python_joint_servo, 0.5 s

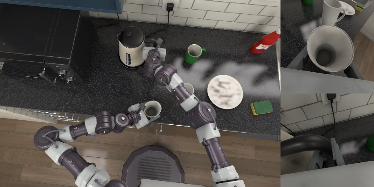R joints 77 -14 -65 42 -21 -63 -98, 797 115 132, 85 -5 -52, -3 -100 6, 23. L joints 62 63 -79 137 -29 -23 -98, 449 88 57, 45 -70 -55, -84 -55 0, 74. Torso joints 725. Camera 262 146 1045, 26 2 -97, 11 -99 0
right.servo_j([1.337, -0.241, -1.142, 0.741, -0.363, -1.107, -1.709])
right.gripper.move(0.023)
left.servo_j([1.086, 1.108, -1.383, 2.387, -0.498, -0.395, -1.718])
left.gripper.move(0.074)
torso.move(0.725)

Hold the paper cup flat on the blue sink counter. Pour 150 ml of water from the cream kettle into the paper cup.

right.servo_j([1.339, -0.238, -1.133, 0.751, -0.372, -1.115, -1.709])
right.gripper.move(0.000)
left.servo_j([1.086, 1.109, -1.383, 2.390, -0.498, -0.397, -1.718])
left.gripper.move(0.072)
